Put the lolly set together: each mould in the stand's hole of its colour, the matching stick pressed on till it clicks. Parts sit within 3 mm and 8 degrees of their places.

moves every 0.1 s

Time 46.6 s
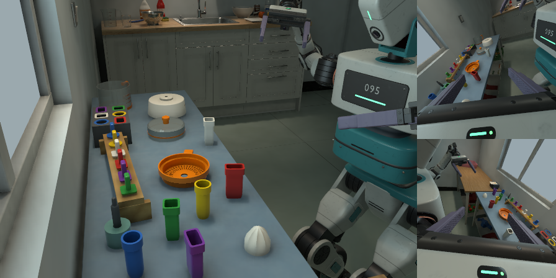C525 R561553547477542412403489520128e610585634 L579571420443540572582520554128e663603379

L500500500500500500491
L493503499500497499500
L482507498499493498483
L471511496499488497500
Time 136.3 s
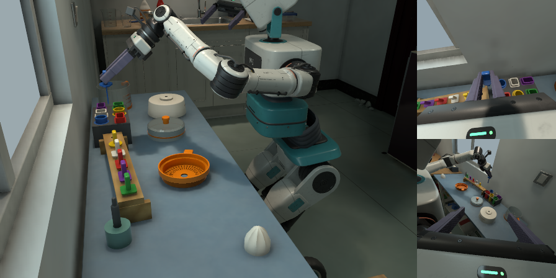C525 R508553652449542425415489552128e584585717 L419576518427565479472500596021e514566483

hold
hold
hold
L494508507
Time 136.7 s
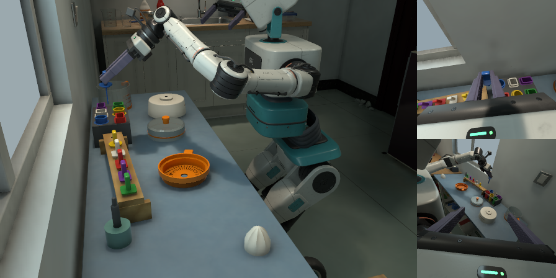C525 R508553652449542425415489552128e584585717 L418577519426564480473500596021e514566483

L487516514
L482521519
L481522520
L483521518
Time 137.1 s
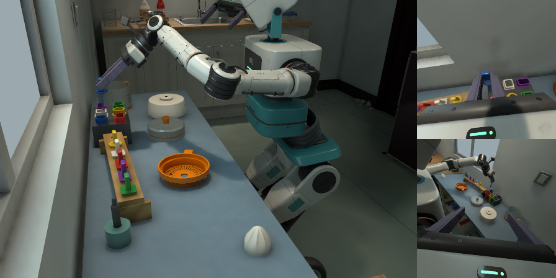C525 R508553652449542425415489552128e584585717 L411585526426564480473500596021e509569490

L487521514500500500500
L493525508
L497530503
L499531500e501513495
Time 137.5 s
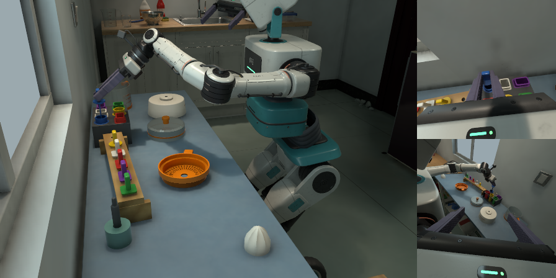C525 R508553652449542425415489552128e584585717 L408596530426565479473500596021e507574492

L500528500e501511496
L501521500e502509495
L500518500
L500515499
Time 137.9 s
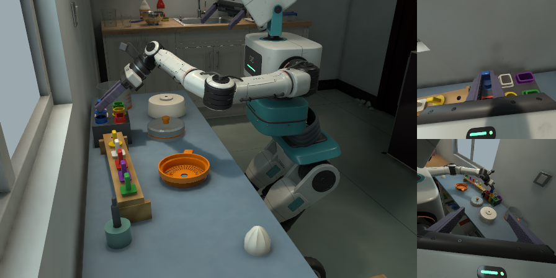C525 R508553652449542425415489552128e585585717 L408604531426564480473500596021e508578491

L500515499
L500513499
L500513500
L500513500
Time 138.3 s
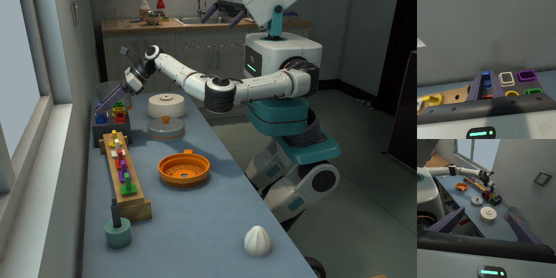C525 R508553652449542425415489552128e585585717 L408608530426564479473500596021e508580490

hold
hold
L501505500
L501502500500500498513
L501501500
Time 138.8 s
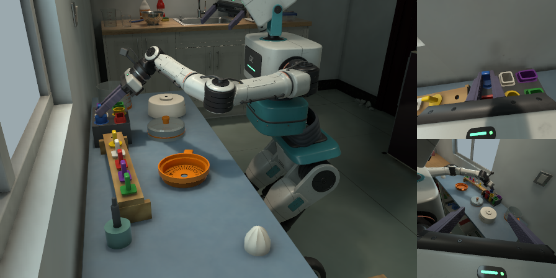C525 R508553652449542425415489552128e585585717 L408608530426564479473500596021e508580490

hold
hold
hold
hold
hold
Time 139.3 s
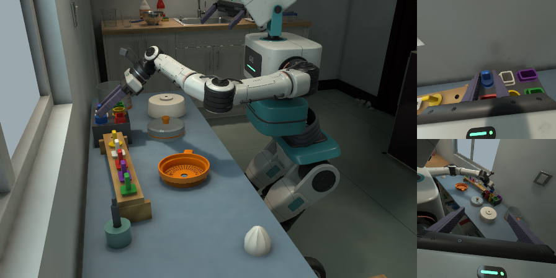C525 R508553652449542425415489552128e585585717 L408608530426564479473500596034e508580490

L500499500
hold
hold
hold
L500487500
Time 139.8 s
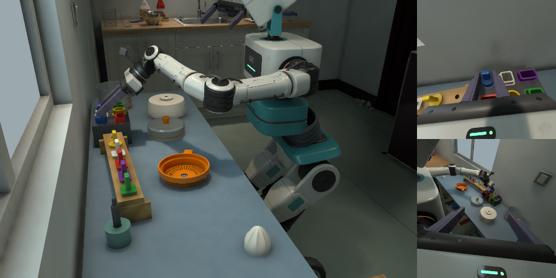C525 R508553652449542425415489552128e585585717 L408608530427565479473500596034e508579491

L500473500500500500503
L500464499
L502463497500500500504
L507472488
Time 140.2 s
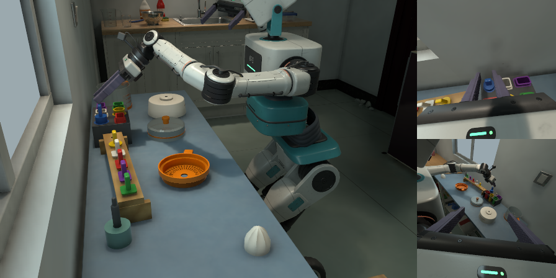C525 R508553652449542425415489552128e585585717 L408594530427565479473500596035e507572492

L512483477500499500505
L518494465500498500500
L523498459500498500500
L525500455
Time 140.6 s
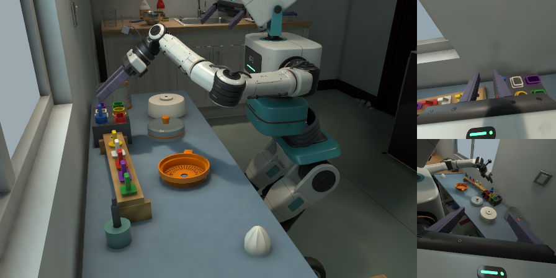C525 R508553652449542425415489552128e585585717 L416589516427564478471500596040e514572480

L525501455501498499504
L525501455
L525501455500498499500
L525501454500497500500
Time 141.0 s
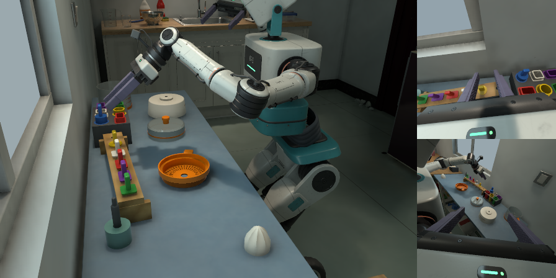C525 R508553652449542425415489552128e585585717 L427590496428565477469500595044e528575466

L524504456
L521514461500498499500
L518525468500498499503
L510528482
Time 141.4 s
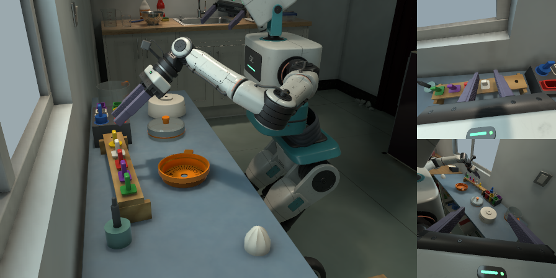C525 R508553652449542425415489552128e585585717 L437596479429565475466500594044e543579457

L504524493
L501514499
hold
hold
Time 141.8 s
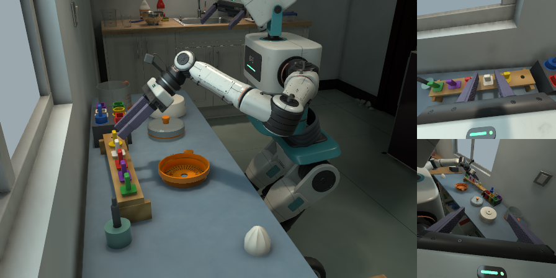C525 R508553652449542425415489552128e585585717 L438602477429565474466500594047e546581456

hold
hold
L497508499e501499499
L495516498
L494521497
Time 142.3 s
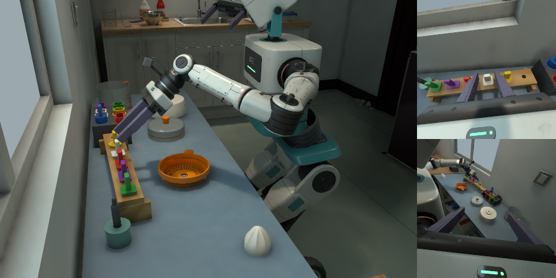C525 R508553652449542425415489552128e584585717 L437606476429565474466500594047e546581456

L494522497500500500460
L494520498500500500460
L495515498500500500460
L497508499500500500460
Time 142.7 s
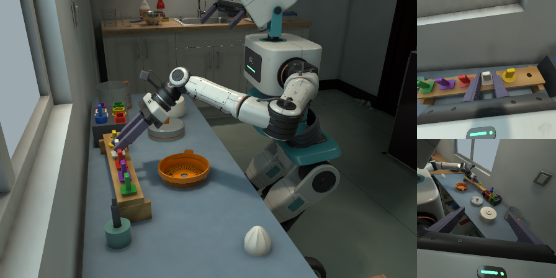C525 R508553652449542425415489552128e584585717 L434614475429565474466500594022e546584456

L500503500500500500479
hold
hold
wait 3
L500489501
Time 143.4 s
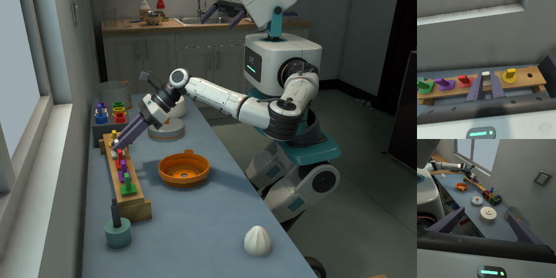C525 R508553652449542425415489552128e584585717 L434614475428565474466500594021e546584456

L500474500
L500457500
L500449501
L499447504
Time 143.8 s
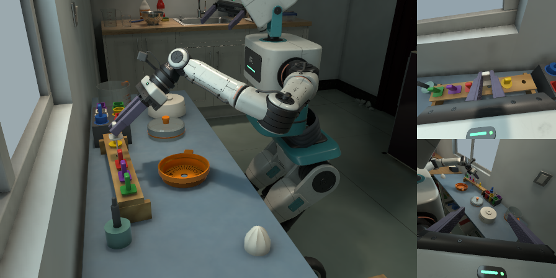C525 R508553652449542425415489552128e584585717 L434597475429565474466500594021e543579457

L497449510e483477510
L493455522499501500500e477476515
L489464534e473480519
L485478544500501501500e471485522
